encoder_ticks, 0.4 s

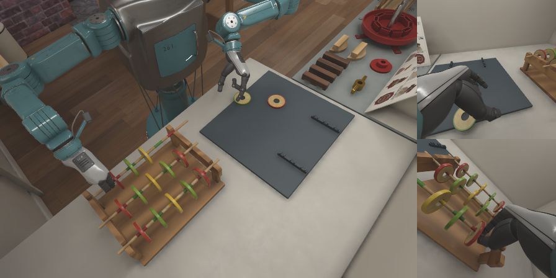R joints 102 84 -76 93 89 -63 3, 551 -491 104, 0 0 -100, 99 13 0, 0, tips 16 36 125, 17 54 126, 6 45 67. L joints 102 31 -88 129 40 -77 131, 507 -13 94, 13 -61 -78, -97 -24 3, 39, tips 15 -10 124, 15 -84 126, 7 -43 74. Torso joints 169. Base. Camera 979 -421 742, -47 30 -83, 62 78 -7
3205,3000,1181,3110,3057,1327,2077,0,16,36,125,17,54,126,6,45,67,3210,2403,1044,3516,2499,1173,3536,39,15,-10,124,15,-84,126,7,-43,74,169,0,0,2048

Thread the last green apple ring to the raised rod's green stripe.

3205,3000,1181,3110,3057,1326,2077,0,16,42,123,18,49,124,6,45,67,3264,2334,1033,3503,2595,961,3572,52,15,-1,124,15,-93,125,7,-43,74,169,0,0,2048
